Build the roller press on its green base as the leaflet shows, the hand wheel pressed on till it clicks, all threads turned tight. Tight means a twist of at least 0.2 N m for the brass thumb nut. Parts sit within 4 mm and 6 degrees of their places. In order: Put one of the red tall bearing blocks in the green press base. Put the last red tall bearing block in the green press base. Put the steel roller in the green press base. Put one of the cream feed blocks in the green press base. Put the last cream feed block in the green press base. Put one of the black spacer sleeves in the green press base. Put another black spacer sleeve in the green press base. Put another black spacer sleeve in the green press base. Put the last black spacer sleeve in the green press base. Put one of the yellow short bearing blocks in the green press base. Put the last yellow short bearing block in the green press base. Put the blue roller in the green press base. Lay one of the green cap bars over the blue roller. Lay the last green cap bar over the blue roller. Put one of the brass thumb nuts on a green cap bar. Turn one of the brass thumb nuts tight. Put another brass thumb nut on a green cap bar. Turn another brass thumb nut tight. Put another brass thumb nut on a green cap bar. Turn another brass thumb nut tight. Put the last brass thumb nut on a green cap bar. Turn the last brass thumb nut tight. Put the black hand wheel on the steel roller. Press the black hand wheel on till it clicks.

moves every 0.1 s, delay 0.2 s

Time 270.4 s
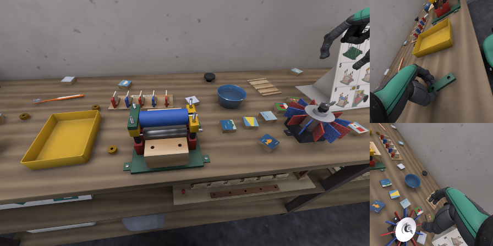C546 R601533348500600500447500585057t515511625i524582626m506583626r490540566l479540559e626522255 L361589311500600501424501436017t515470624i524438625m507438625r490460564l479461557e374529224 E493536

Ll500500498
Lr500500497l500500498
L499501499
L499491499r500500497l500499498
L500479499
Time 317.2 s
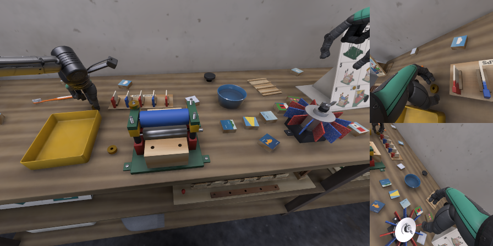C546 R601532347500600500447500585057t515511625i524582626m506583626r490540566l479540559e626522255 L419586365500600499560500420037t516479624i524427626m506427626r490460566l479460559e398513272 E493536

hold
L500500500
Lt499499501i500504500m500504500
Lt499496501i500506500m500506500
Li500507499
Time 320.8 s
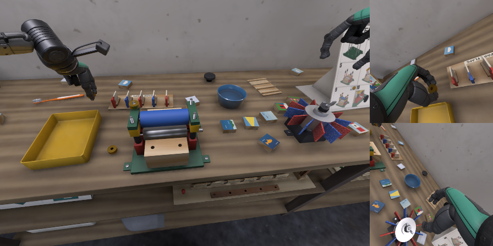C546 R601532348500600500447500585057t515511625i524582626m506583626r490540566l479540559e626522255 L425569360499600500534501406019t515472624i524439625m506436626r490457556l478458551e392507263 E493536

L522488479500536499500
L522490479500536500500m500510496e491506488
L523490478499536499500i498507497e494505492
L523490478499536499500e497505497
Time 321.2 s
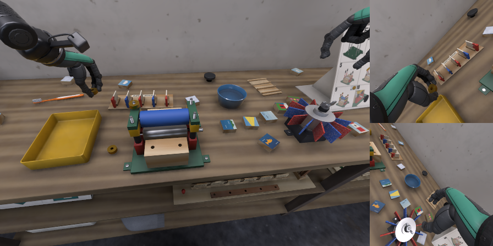C546 R602532347500600500447500585057t515511625i524582626m506583626r490540566l479540559e626522255 L433562352500600501491501400018t515471624i524440625m505437626r490457556l478458551e386509254 E493536

L523491478499536499500
L522490479499536499500
L522490479499536499500
L523490479499536499500
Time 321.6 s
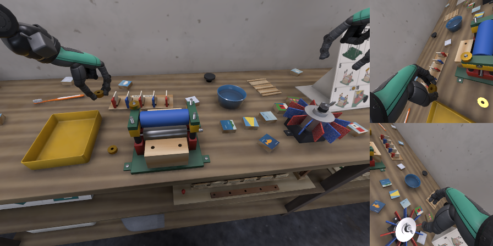C546 R601533348500600500447500585057t515511625i524582626m506583626r490540566l479540559e626523255 L443557342500600501439501421018t515471624i524440625m505437626r490457556l478458551e384511252 E493536

L523490478499535499500e507501512
L523490478499535499500e510497515
L523490479499536499500
L523490479499536499500
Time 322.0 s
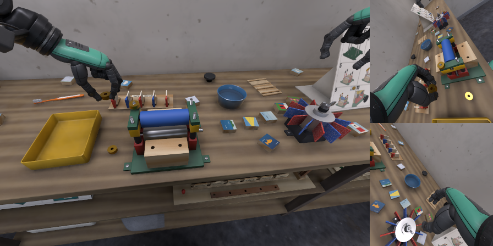C546 R602532348500600500447500585057t515511625i524582626m506583626r490540566l479540559e626523255 L452553333501600501408501460018t515471624i524440625m505437626r490457556l478458551e386513256 E493536

L523490479499535499500
L523489479499535500500
L523489479499535500500e521495523
L522490480499534500500e521494520
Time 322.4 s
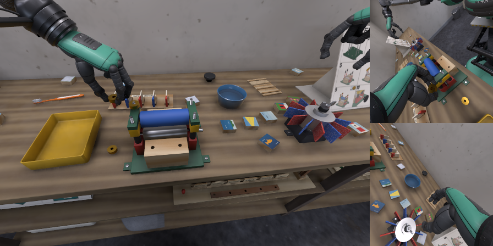C546 R601532348500600500447500585057t515511625i524582626m506583626r490540566l479540559e626522255 L460549326502600501400502504018t515471624i524440625m505437626r490457556l478458551e391512263 E493536

L519494482499530499500e519495517
L513503487499520499500t499488497i499504499m501508497e512502512
L506512493500510500500e505504506
L502511498e501504502
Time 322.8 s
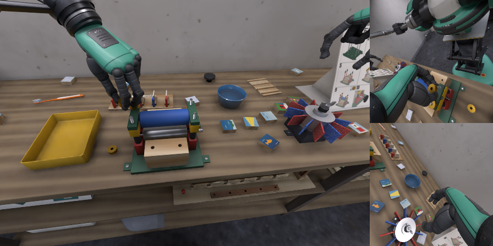C546 R601532348500600500447500585057t515511625i524582626m506583626r490540566l479540559e626522255 L470545317502600500414502550018t515471624i524440625m505437626r490457556l478458551e399511271 E493536

L500503500500501500500
hold
hold
L499505499501499500500
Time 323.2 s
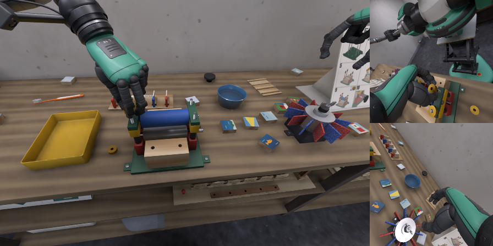C546 R601532348500600500447500585057t515511625i524582626m506583626r490540566l479540559e626522254 L472548315502600499421502562019t514472625i524440625m507436626r490457556l478458551e400512273 E493536

L498510499502498500500
L498512499t502487497
L499509500
L499505500
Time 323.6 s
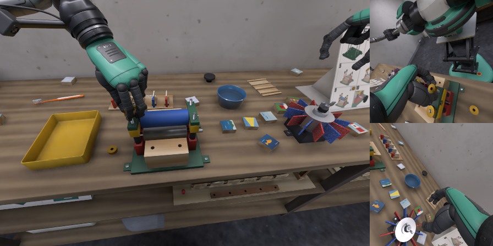C546 R601533348500600500447500585057t515511625i524582626m506583626r490540566l479540559e626523255 L472551315502600500421501561019t514472625i524440625m507436626r490457556l478458551e399513272 E493536

L500502500
hold
hold
L500502499
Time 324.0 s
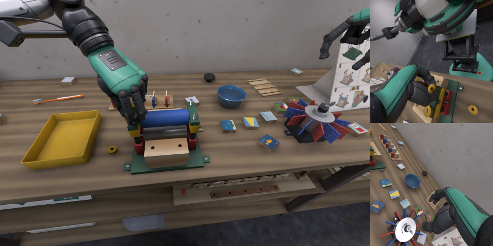C546 R601533348500600500447500585057t515511625i524582626m506583626r490540566l479540559e626523255 L471553315502600501421501561019t515472625i524440625m507436626r490457556l478458551e398514272 E493536

L500504500
L500505500
L500505500
hold
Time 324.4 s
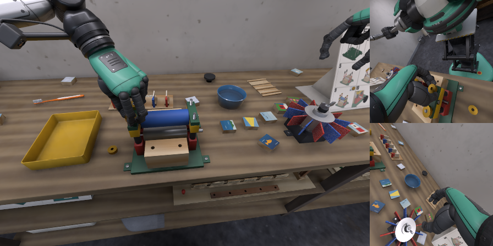C546 R601533348500600500447500585057t515511625i524582626m506583626r490540566l479540559e626523255 L472554315502600501421501561019t515472625i524440625m507436626r490457556l478458551e398515272 E493536

Lt501486496i499505498m499509496
Lt501484495i499506498m499510496
Lt501482495m499511496
Lt501486496i499504498m500508497
Lt500496499i500501499m500503499
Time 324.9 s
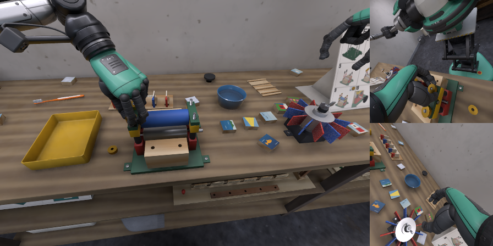C545 R601533348500600500447500585057t515511625i524582626m506583626r490540566l479540559e626523255 L471555315502600501421501561019t515472624i524440624m506437625r490457556l478458551e398515272 E493536

Lt500501500i500499500m500499500
Lt500501500i500499500m500499500
Lt500502500i500498500m500498500
Lt500502500i500497500m500498500
Lt500505500i500492501m500494500r500501501l500501501
Lt500507500i500487501m501491500r500501502
Li500490501r500502506l501502505
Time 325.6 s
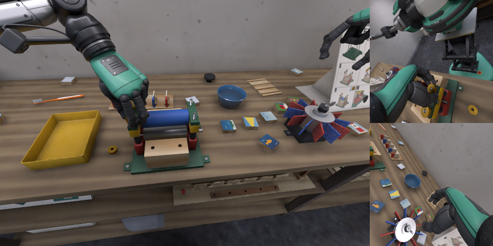C546 R601533348500600500447500585057t515511625i524582626m506583626r490540566l479540559e626523255 L471556315502600501421501561024t514475625i524438624m505434625r490457556l478458551e398515272 E493536

Lt501503500r500501504l501501503
Lm500499500r500501506l501501506
Lr500501505
L501499499l500501504
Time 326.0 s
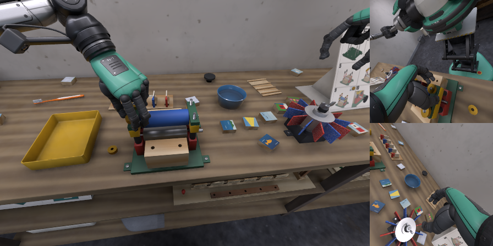C546 R601533348500600500447500585057t515511625i524582626m506583626r490540566l479540559e626523255 L471556315502600501421501561040t515481624i524426626m506426625r490459560l479460555e398515272 E493536

L505498497500500501500
L509496496499500502500r500500501
L515496500
L519498503
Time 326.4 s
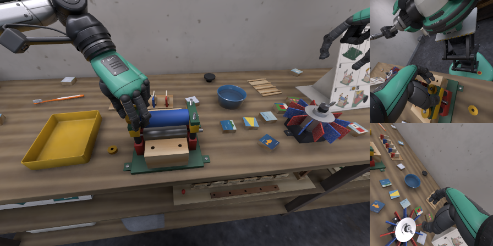C546 R601533348500600500447500585057t515511625i524582626m506583626r490540566l479540559e626523255 L472555314501600501421501561041t515481624i524426626m506425625r490460565l478461559e399515272 E493536

L521500498t499497500e510495507
L519500489t499493500
L512499482t500490499
L502499478t504489499
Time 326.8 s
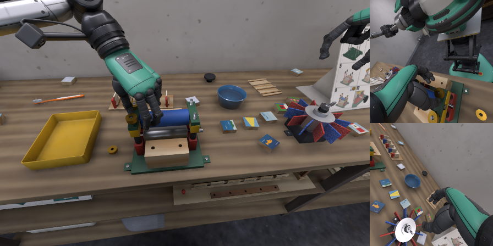C546 R602533348500600500447500585057t515511625i524582626m506583626r490540566l479540559e627522254 L479554314500600500421500561047t514488625i524426626m506425625r490460566l478461559e403513275 E493536

L491500481t506492499
L482500489t505497500
L480500501t501502501
L482500510t500504501
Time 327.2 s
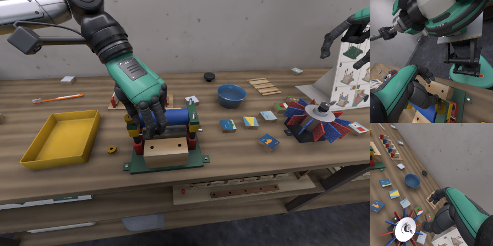C546 R601532347500600500447500585057t515511625i524582626m506583626r490540566l479540559e626522255 L481554308500600500421500561038t513478624i524426626m506425625r490460566l478461559e400513273 E493536

L491500516e503497502
L500500518t497505500e509496507
L510500517t495506500
L517500512t492504500
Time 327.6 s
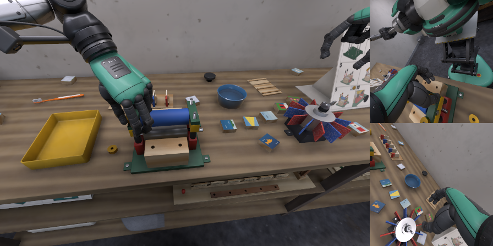C546 R602532348500600500447500585057t515511625i524582626m506583626r490540566l479540559e626522255 L474554310500600500420500561036t519477624i524426626m506425625r490460566l478461559e398514271 E493536

L521501502t491499499
L520500491t494494499
L513500482t497491499
L503499478t501491500
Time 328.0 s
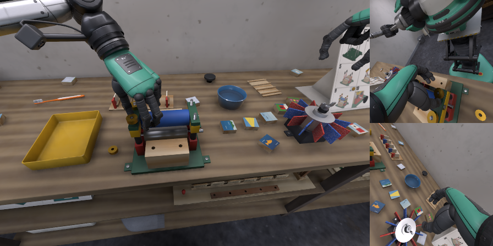C546 R601533348500600500447500585057t515511625i524582626m506583626r490540566l479540559e627523255 L479555314500600500420500561049t514489625i524426626m506425625r490460566l478461559e403514275 E493536

L491499482t504494500
L483500489t507497501e485500487
L480501500e489500490
L482501510t504502501e495502496
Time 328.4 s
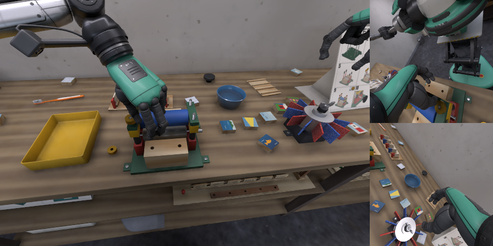C545 R601533348500600500447500585057t515511625i524582626m506583626r490540566l479540559e626523255 L480555308500600500421500561038t510478624i524426626m506425625r490460566l478461559e400514274 E493536

L490500517t502505501e503501503
L500501519t500506500e510499509
L510500517t497507500
L517500512t493506500
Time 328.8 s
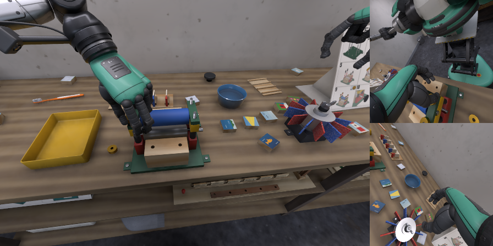C546 R602532347500600500447500585057t515511625i524582626m506583626r490540566l479540559e626522255 L474554309500600500420500561035t519475624i524426626m506425625r490460566l478461559e398514271 E493536

L521500502t490501500
L521499492t491494499
L514499483t494490499
L504499478t500488499
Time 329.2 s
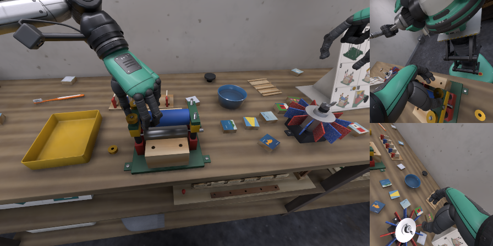C546 R602533348500600500447500585057t515511625i524582626m506583626r490540566l479540559e627522255 L478555314500600500420500560050t517491625i524426626m506425625r490460566l478461559e403513275 E493536

L492499481t504489500
L483500488t507493500
L479500500t507498501e489500490
L482500509t505501501
